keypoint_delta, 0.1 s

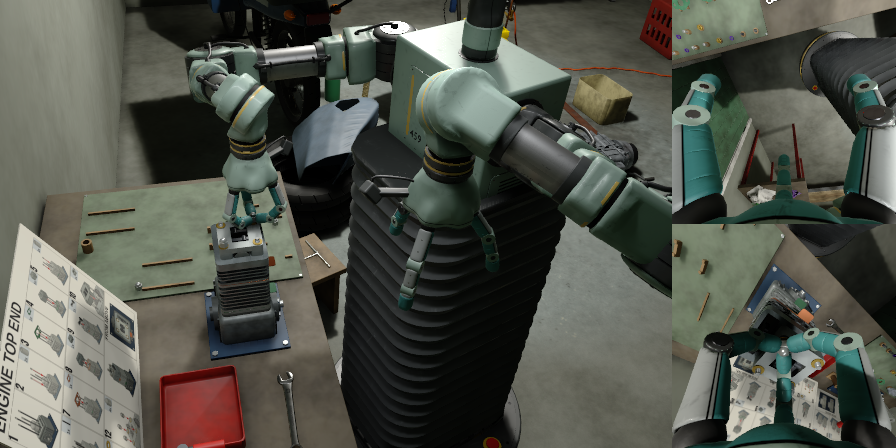R -126 740 907, 0 100 0, 35 0 -94, 8, tips 0 -12 132, 10 6 132, -11 6 132. L 146 585 639, 0 100 0, -51 0 86, 142, tips 0 82 147, 71 -41 147, -71 -41 147. Base. Camera 971, 2 63 77, 100 -3 0

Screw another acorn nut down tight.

R500500501514499492487499506t500506496i491495493m509495493 L500500500 B500500500
